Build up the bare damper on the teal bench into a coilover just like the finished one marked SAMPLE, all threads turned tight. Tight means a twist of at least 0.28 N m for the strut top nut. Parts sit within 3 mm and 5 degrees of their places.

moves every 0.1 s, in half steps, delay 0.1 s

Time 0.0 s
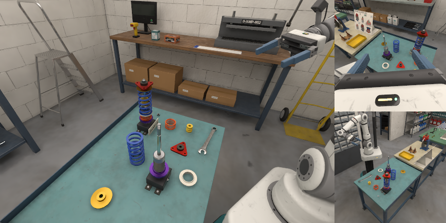C537 R579538378410541484481498598110e598481308

hold
R495506504
R489514510
R477532523499500497500
R462554536500500496500
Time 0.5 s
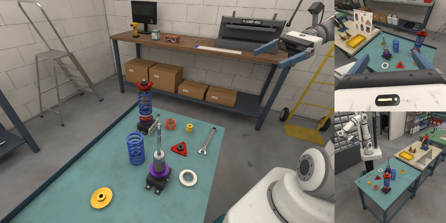C537 R577540380410541484481498598110e599481309

R451570548501502494500
R443578552502502492500
R442582554502502492500
R441584556502502492500
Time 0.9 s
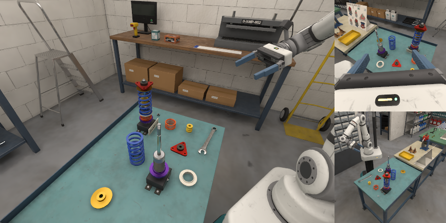C537 R567555390412545484482499598110e600482318

R442584559501502494500
R440582558501504494500
R441584556501504491500
R441584556502502492500
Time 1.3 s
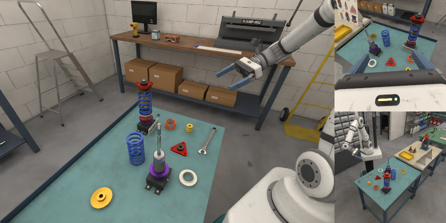C537 R555572402414550485483499599110e600486334

R441584556502502492500
R441584556502504492500
R442584554502504492500
R442586554501502494500
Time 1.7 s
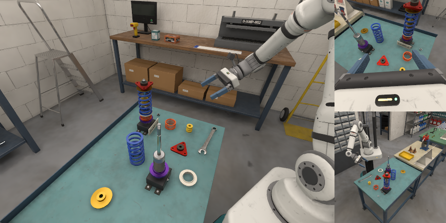C537 R542590413417555487484499599110e595493351

R443588552501502494500
R444590551502502492500
R445590549502504492500
R446592547502504492500
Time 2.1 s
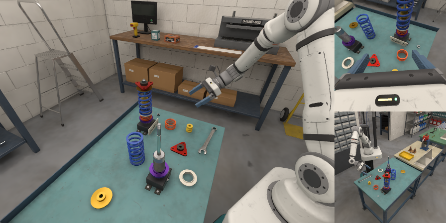C537 R531609423420559487484500599110e588504366

R447594546501502491500
R447594543501502491500
R450592538502502492500
R456588527503502495500
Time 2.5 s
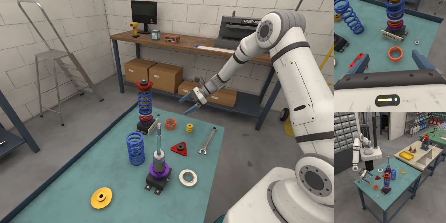C537 R520628433424564488485501599110e580518379

R466572515502502497500
R478548506
R488524500
hold
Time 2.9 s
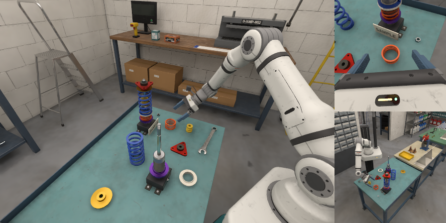C537 R513642435425566489486500599110e574530386

hold
hold
hold
R496508500500500500478
R489518498
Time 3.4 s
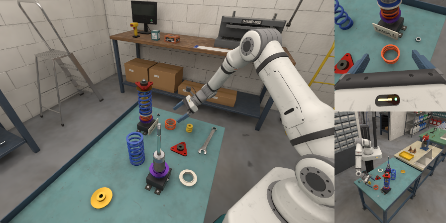C537 R513642435425566490486500599110e573531386

R481534496
R474546494
R472552493
R474552494
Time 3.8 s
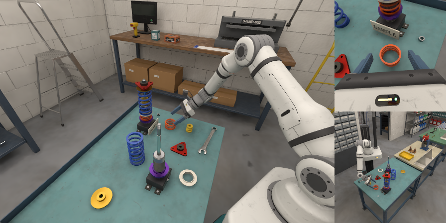C537 R509650434425566489486500599088e570535388

R480544495
R483532497
R489522498
R494514499
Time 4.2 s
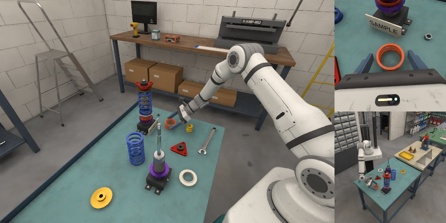C537 R505658434425566489486500599088e567543390

R498508499
hold
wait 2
R500500500500500500460
R500500500500500500460
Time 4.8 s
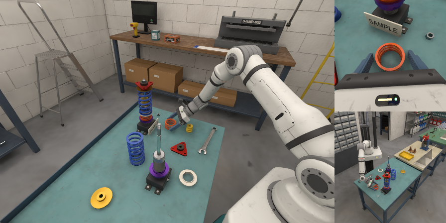C537 R504660434425566489486500599088e566544391

R500498500500500500460
R500498500500500500460
R500500500500500500460
R500500500500500500490
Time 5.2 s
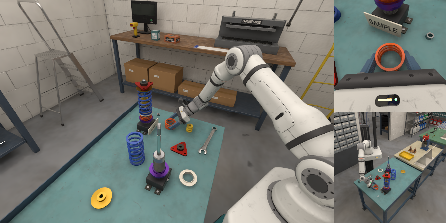C537 R504660434425566489486500599066e566544391

R500500500500500500490
R500500500500500500490
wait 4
R501488498
R499472497
R497446489
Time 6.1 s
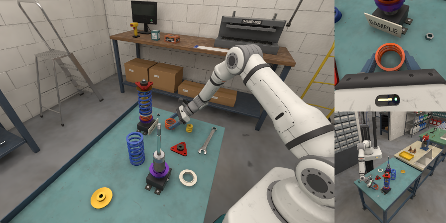C537 R504658433425566489486500599065e566544390

R494426478500498500500
R490412462500496500500
R488408446
R487408439500494500500
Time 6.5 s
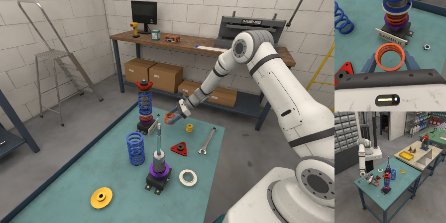C537 R503643428426566489485500599065e566532384

R486408441
R486408441499494502500
R486406441499494502500
R487406439500494500500
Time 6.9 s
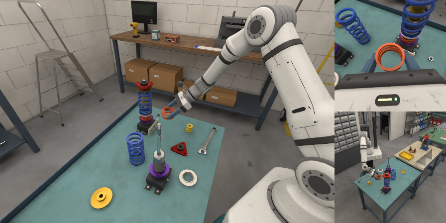C537 R499622414426565486481500598065e567511368

R487408439498494499500
R488410437498492499500
R489410436500492500500
R490410434500492500500
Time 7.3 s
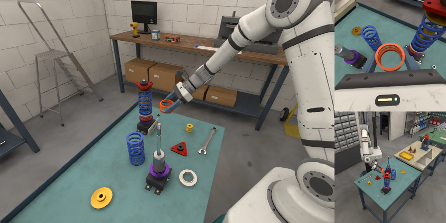C537 R497605403427566483477500597065e569501357

R491412432499492502500
R491414432499490502500
R493416429500490500500
R493420421500490500500
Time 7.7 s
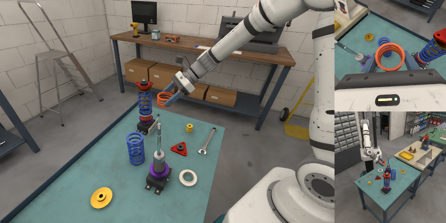C537 R495585386428566478471500596065e576489336

R492428416500490500500
R490442408500488500500
R486456401497488501500
R485472396497488501500
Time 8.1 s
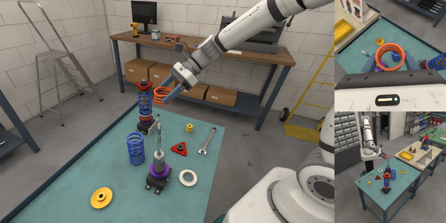C537 R492572367430566473463500593065e582484321

R485486396500488500500
R488500411500490500500
R490510431499492502500
R495518462
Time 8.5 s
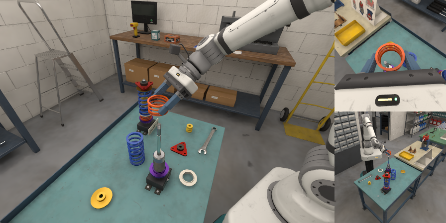C537 R490571350432566468458500591065e585482314

R499522483500498500500
R500514496
hold
R500500500
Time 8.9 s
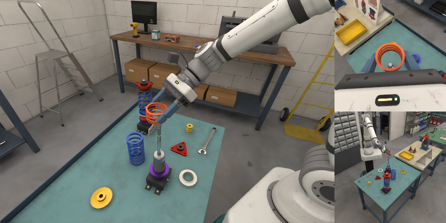C537 R489575346432566467456500590065e584482314

hold
R500502500
R504510500
R507524500
R511548502
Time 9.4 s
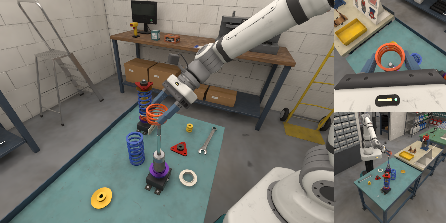C537 R489576346432566467456500590065e584482314

R509572501
R507592500
R503602499
R502606501500500500500
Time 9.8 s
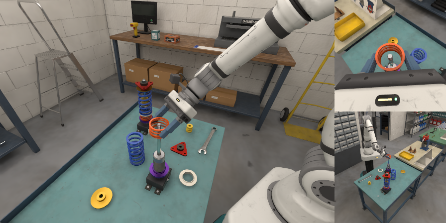C537 R491592346432566467456500590065e578484321

R500606500
R500600500
R500590500500500500500
R502582501
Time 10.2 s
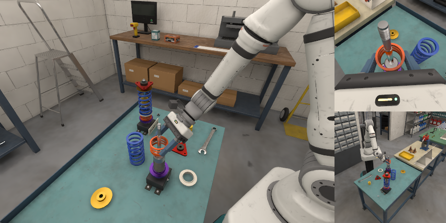C537 R491614346432566467456500590065e564492334

R502578501
R500576500
R500572500
R500556500
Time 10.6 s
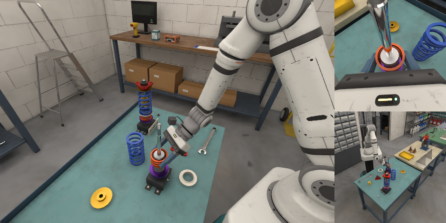C537 R491630346432566467456500590065e553502345

R500534500
R500514500
R501504498
hold
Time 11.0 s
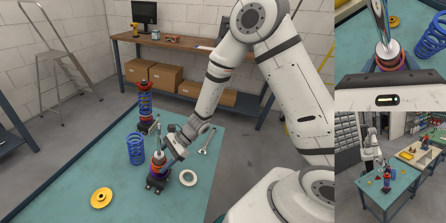C537 R491637346432566467456500590065e547508350

hold
R500506500
R501512498
R501516498
R501514498
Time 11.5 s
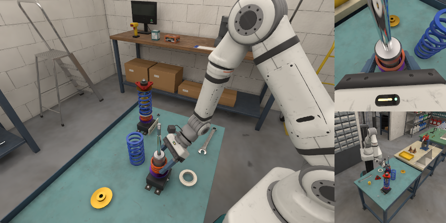C537 R491639346432566467456500590065e546510352

R500512500
R500510500
hold
hold
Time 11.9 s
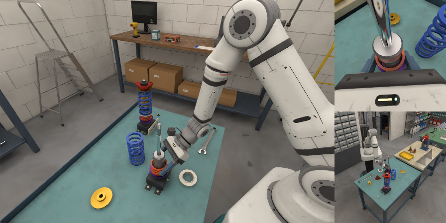C537 R491641346432566467456500590065e545511353

R500500500
hold
hold
hold
R500500500500500500523
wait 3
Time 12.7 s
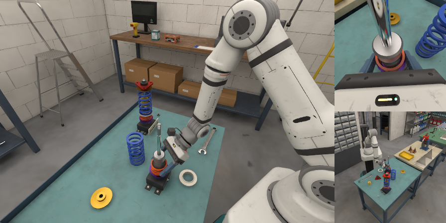C537 R491641346432566467456500590075e545511353

hold
hold
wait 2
R511494504500500500510
R526490511
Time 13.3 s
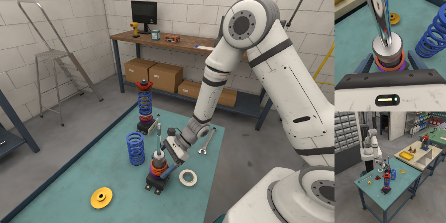C537 R492641346432566467456500590088e545511353

R553482520
R577478527500496500500
R598486523500494500500
R605500516501492498500
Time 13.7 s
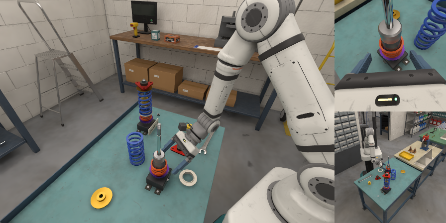C537 R504637351433566466455500589098e553508356

R599512505501488498500
R586518500502484497500
R568526496501488498500
R547530495
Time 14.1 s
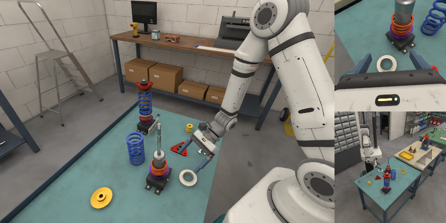C537 R525641351437567461447499585098e566509365

R522532494
R503530495
R496520495
hold
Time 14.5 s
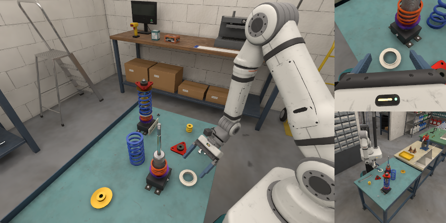C537 R527646350437567460447500585098e566513370

hold
hold
R502510497
R501522494
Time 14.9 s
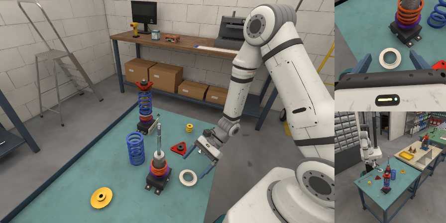C537 R527647350437567460447500585098e566514371

R496538491
R490550489
R486550489
R486542492
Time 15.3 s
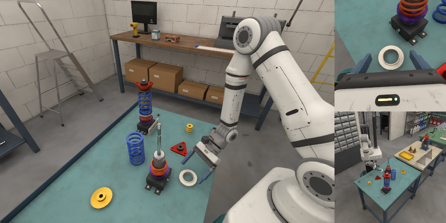C537 R526655348437567460447500585098e562522375

R490528494
R494518494
R495508497
hold
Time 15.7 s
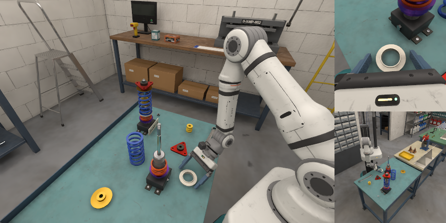C537 R524661347437567460446500584098e557529378

R500500500
hold
R502500501500500500460
R500500500500500500460
R500500500500500500460
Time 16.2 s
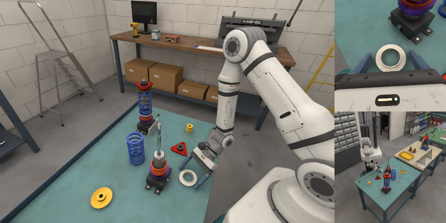C537 R524661347437567460447500585087e557529379

R500500500500500500460
R500498500500500500460
R500500500500500500490
R500500500500500500490
R500500500500500500490
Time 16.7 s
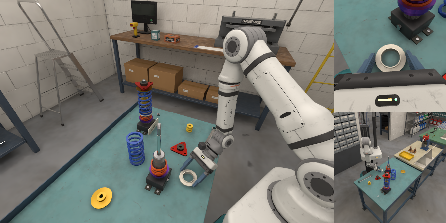C537 R524661347437567460447500585077e557529379

hold
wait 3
R500486500
R500468500
R497440505
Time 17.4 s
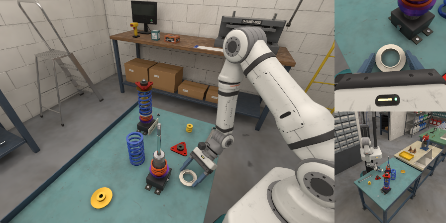C537 R524660347437567460447500584077e557528378

R491416511
R486398520500502500500
R481392524
R480390525500502500500
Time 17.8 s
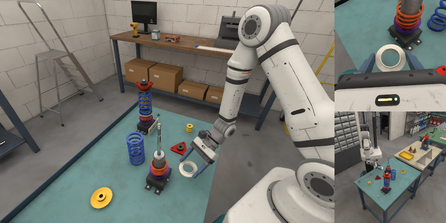C537 R521641350437567461448500585077e565507362

R477388526
R479388524500502500500
R480388523
R481386517497504501500
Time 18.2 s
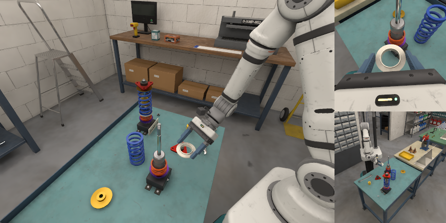C537 R518621355437567462448499586077e572495347

R480386514
R482386508500504500500
R481386505
R473390495500504500500
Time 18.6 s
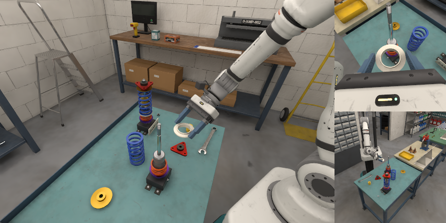C537 R513594358436567464451500587077e583484324

R460400485499504502500
R438424470499506502500
R423450457499506502500
R424480452
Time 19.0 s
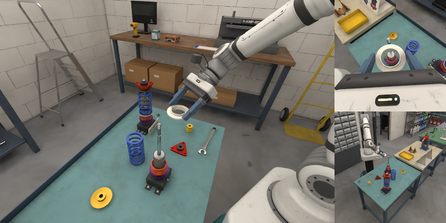C537 R503576354434567466454500589077e588482313

R437504458499504502500
R461520475
R483526490
R497518498
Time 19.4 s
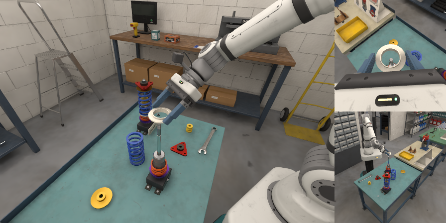C537 R492576347433567467456500590077e585482313

R500508500
hold
hold
R500514500
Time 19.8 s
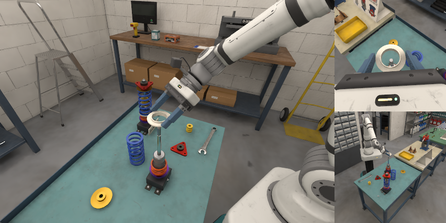C537 R492578347433567467456500590077e584482315

R500530500
R500558500
R499582502
R500604500
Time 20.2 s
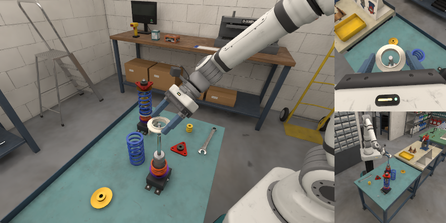C537 R492587347433567467456500590077e581483318

R500610500
R500608500
R500598500
R500576500
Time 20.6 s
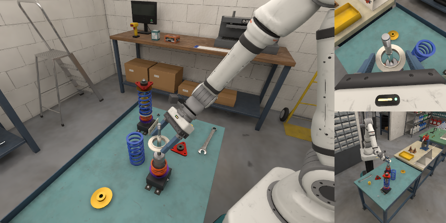C537 R491609347433567467456500590077e567489331

R501550498
R503530499
R502524501
R500528500
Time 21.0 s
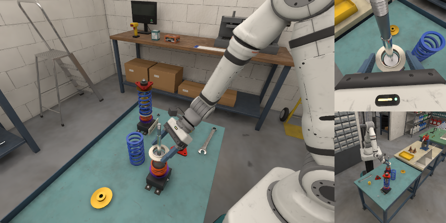C537 R492620347433567467456500590077e559496339

R500538500
R500548500
R500554500
R500546500
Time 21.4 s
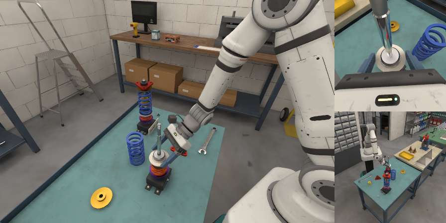C537 R492628347433567467456500590077e554500344

R500530500
R500518500
R500512500
R500508500
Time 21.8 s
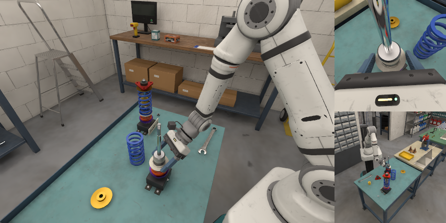C537 R492634347433567467456500590077e550505348

hold
hold
R500500500500500500500
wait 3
R500500500500500500521
hold
hold
